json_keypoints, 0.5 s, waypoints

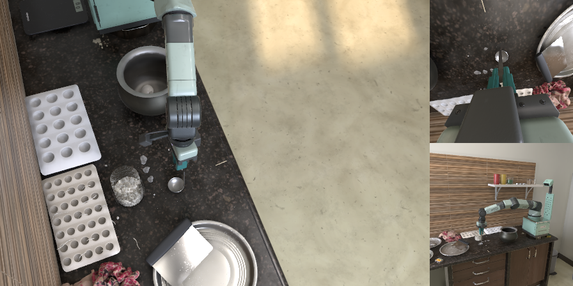R 671 -24 142, 3 -8 -100, 100 6 2, 11. Camera 1192 -154 1204, -45 19 -87, 34 94 4
{"arm": {"points": [667.5, -14.8, 261.2, 655.3, -24.9, 141.2, 686.3, -22.9, 141.9]}}

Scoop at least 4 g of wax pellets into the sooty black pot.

{"arm": {"points": [667.5, -11.2, 254.1, 660.4, -24.2, 134.6, 681.4, -22.9, 135.0]}}
